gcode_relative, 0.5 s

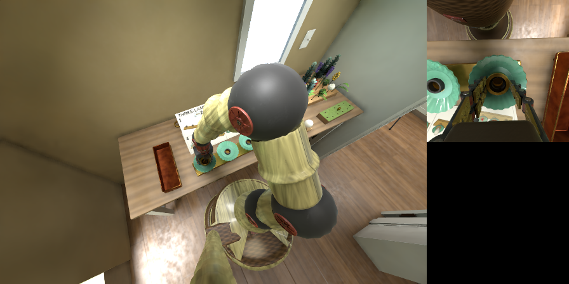R 351 163 98, 1 1 -100, -23 97 0, 55. Base. Camera 38 180 900, 46 -10 -88, -21 -98 0

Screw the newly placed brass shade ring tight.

G91 G1 X0.0 Y0.0 Z0.0 A0.4 B0.1 C-44.3 S46.8
